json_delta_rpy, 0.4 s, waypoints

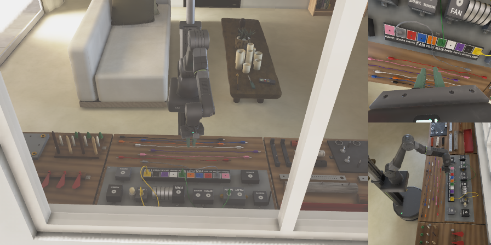R 636 17 196, -9 -3 -100, 31 -95 0, 19. Base. Camera 1991 12 1422, -78 -2 -63, -3 100 0

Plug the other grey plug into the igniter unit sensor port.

{"arm": {"position": {"x": -16.5, "y": -76.1, "z": -12.0}, "rotation": {"roll": -4.3, "pitch": 13.0, "yaw": 21.3}}}
